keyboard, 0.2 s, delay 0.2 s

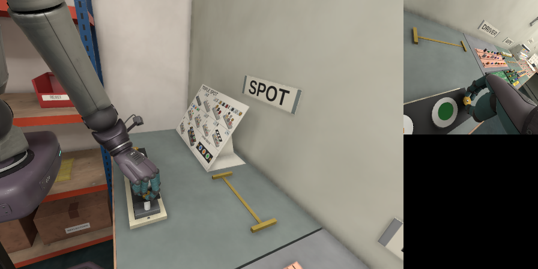R -128 381 402, 0 100 -1, 92 0 -40, 12, tips 10 32 123, 25 60 125, 7 59 125, -10 43 56, -22 42 51. Base. Camera 472, 3 43 90, 100 -7 0

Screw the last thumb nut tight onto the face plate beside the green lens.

> a1 w1 e3 x12 thumb 2 0 -1
